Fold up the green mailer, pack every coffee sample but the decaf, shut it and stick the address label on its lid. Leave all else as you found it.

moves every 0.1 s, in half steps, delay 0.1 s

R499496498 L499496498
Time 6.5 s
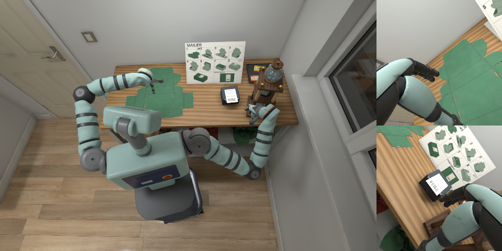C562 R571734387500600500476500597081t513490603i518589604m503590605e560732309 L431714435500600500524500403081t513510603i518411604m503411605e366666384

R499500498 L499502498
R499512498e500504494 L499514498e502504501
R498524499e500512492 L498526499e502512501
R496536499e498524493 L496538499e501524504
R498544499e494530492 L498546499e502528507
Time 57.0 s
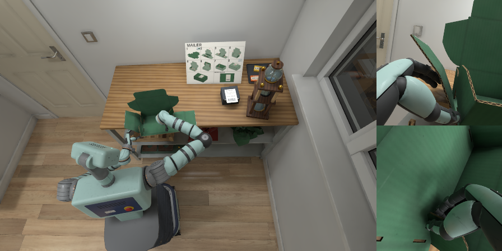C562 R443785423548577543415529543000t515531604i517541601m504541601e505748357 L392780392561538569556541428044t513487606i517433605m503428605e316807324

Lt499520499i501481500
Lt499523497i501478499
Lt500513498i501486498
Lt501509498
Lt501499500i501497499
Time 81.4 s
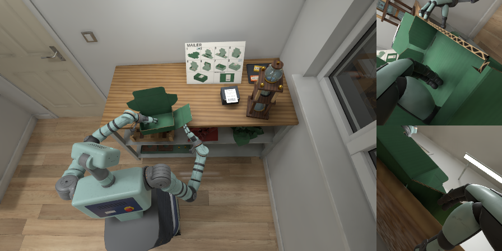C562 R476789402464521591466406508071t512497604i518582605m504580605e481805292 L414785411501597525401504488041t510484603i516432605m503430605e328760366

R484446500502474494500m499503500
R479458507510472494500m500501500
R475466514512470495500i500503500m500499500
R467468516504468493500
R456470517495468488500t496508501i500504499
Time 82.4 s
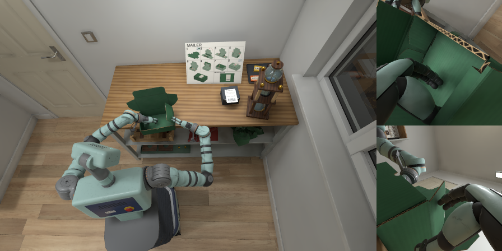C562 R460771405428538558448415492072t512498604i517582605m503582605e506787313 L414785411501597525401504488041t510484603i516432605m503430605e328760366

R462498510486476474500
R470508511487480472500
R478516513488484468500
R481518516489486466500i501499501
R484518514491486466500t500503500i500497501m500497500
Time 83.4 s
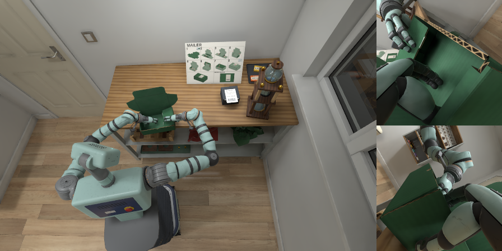C562 R449777410448581527414450487065t513502605i518579605m503580605e514761336 L414785411501597525401504488041t510484603i516432605m503430605e328760366

Ri500496500
Rt499504500i500495500m500498500
R498498501t499504500
R498498501501500498500t499505500i500494500m500498500
R496502505500498492500
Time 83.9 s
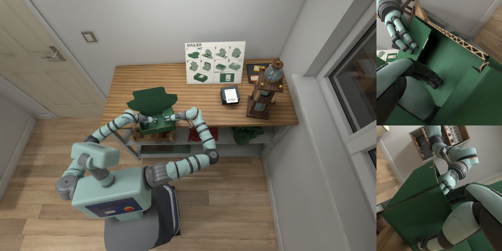C562 R449778411452583527412454487060t513505605i518578605m503577605e514759337 L414785411501597525401504488041t510484603i516432605m503430605e328760366

R497504510500498485500m500498500
R497506512502500484500t498506500
R499506512502500484500i500495501m500498500
R499504510505500483500t499505500i500494501m500498500
R499504510507502483500i499493500m500498500
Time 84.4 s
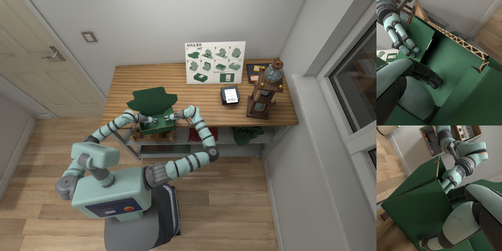C562 R450779413462588528408465485054t512508605i518575605m503575605e513755340 L414785411501597525401504488041t510484603i516432605m503430605e328760366

R499504512506502485500m500498500
R501506513506502485500t501504500m500497500
R501504513506502485500t501504499i500495500m500497500
R501504513504500485500t501505499i500494500m500496500
R496504514504500476500t500504499i500493500m500496500
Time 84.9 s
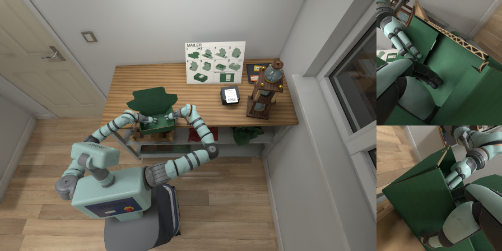C562 R450781416475591533403479485045t513513605i518571605m503571605e513751343 L414785411501597525401504488041t510484603i516432605m503430605e328760366

R495506511506500469500t500504500i499493500m500496500
R493506511506500464500t500504500i499494500m500496500
R495506511505500466500t500505499i500494499m500496499
R498502506503500480500t500506499i500493499m500496499
R501500502t500507499i500493499m500496499
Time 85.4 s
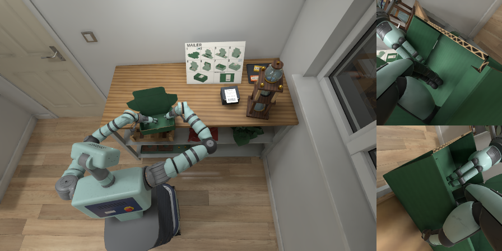C562 R450783419501593538402507484035t513518604i517565605m503566605e511745349 L414785411501597525401504488041t510484603i516432605m503430605e328760366

R503500503m500497500
R506500502t500505499i500493499m500497500
R506500502498500506500t500506499i500493499m500497500
R506498502499500512500t500507499i500491499m500497500
R506498502498500514500t500507499i499490499m500497500
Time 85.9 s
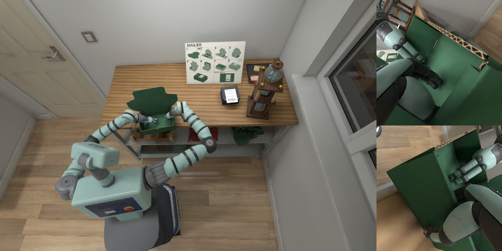C562 R451783420502593538402508484026t514523603i518563605m503561605e511744348 L414785411501597525401504488041t510484603i516432605m503430605e328760366

R506498502498502516500t500508498i499488498m500496499
R506498502498502516500t500509498i499487498m500494499
R506498502498500516500t500510497i500486496m500493498
R506496502498500516500t500510497i499485496
R506496502498500516500t501511497i499485496m500493498
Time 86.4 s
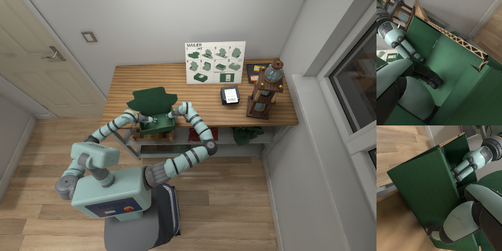C562 R452783420489593536401494485022t513527603i518561606m503560605e512748346 L414785411501597525401504488041t510484603i516432605m503430605e328760366

Ri499485496m500492498
Rt501512497i499484496
Rt501513495i499483495m501491497
Rt501515495i499483495m501491497
Rt502516494i500484495m500491497
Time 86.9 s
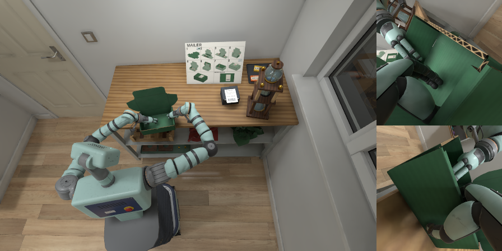C562 R453783420482592535402487485016t513529603i517557605m503558605e512749345 L414785411501597525401504488041t510484603i516432605m503430605e328760366

R500496500499500502500t502516494i500485495
Rt502517493i500485495m500492497
Rt502518492i499486495
Rt502519492i499487495m501493498
Rt502520491
